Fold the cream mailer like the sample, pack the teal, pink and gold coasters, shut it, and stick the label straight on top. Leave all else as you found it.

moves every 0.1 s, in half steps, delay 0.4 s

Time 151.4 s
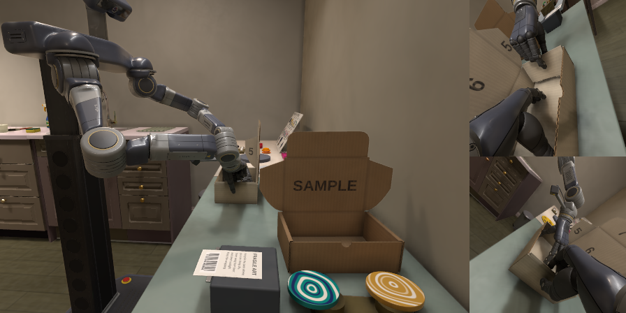C512 R499571469515596525503475597002t516537623i516564625m506543568r490541561l479540555e424525399 L499582505501600499453501588096t515520618i521389620m503384619r488384616l472387596e452506593

Rt502521492i504472488
Rt502516494i503478492
R498498502t499505498i498491497m500499500
Rt499499500i499501500m500499501
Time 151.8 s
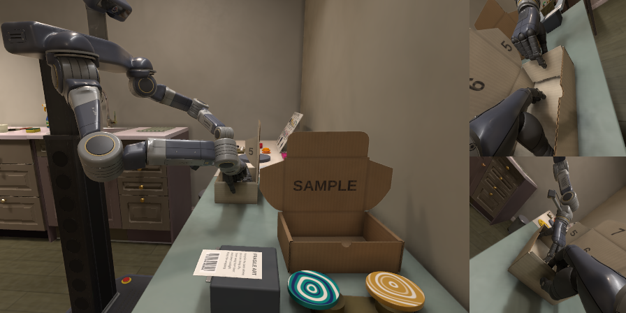C512 R499571469516594531502468595001t516538623i517564625m506543567r490541560l479540554e423527400 L499582505501600499453501588096t515520618i521389620m503384619r488384616l472387596e452506593

R502500502t500498500i500502500
Rt500497500i500503500
R500506500502500500500t500497500i500503500
R500514500504498500500t499491500i500504499m500500502r500500502l500500502
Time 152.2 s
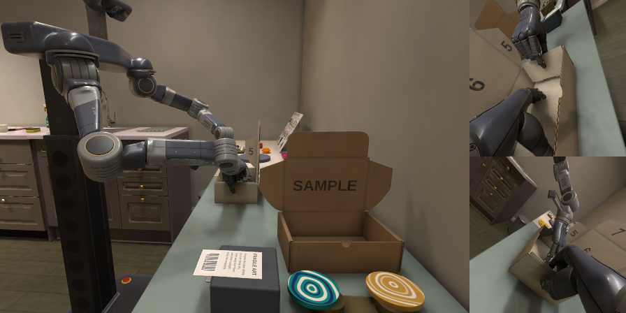C512 R498571469516594531502468595002t516537623i515564625m506544566r490541560l479540554e423527400 L498582505501600499453501588096t515519618i521389620m503384619r488384616l472387596e452506593

R500522500506498500500t499490500i500504499m500501504r500500503l501498503
R498526500508498501500t499493501m500500502r500500503
R498532498502500500500m500500503l501499503
R500538500494500502500m500501506r500500502
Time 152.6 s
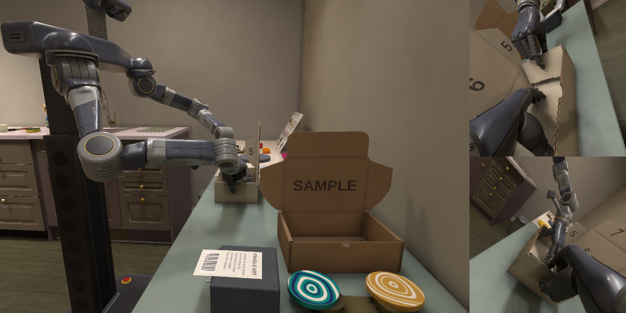C512 R499570469516593532502467594008t516533623i515569626m506543567r490541560l479540554e423527400 L498582505501600499453501588096t515519618i521389620m503384619r488384616l472387596e452506593

R500538504482502505500i500498500m500500508r500500502
R500536506471504506500i500497501m500499509l500500501e517482491
R499536508466504505500m500498510r500499502e523474488
R499536510466504505500i500497501
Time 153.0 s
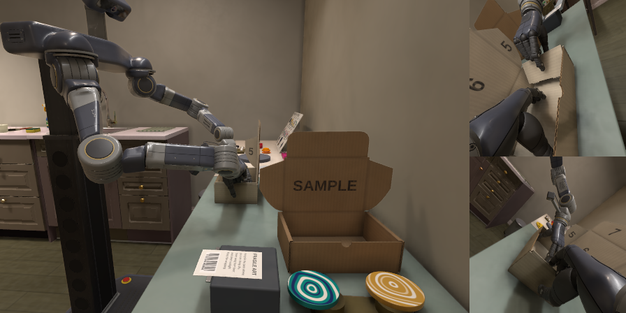C512 R499572469517591537501463593021t515524624i515574625m506545566r490541563l479538558e422529402 L498582505501600500453501588096t514519618i521389620m503384619r488384616l472387596e452506593

R499536510467502508500i500497500m499499513
R499534510471502508500m499500514
Rm499500518
R498530502492500503500t500504500i500497500m500501515
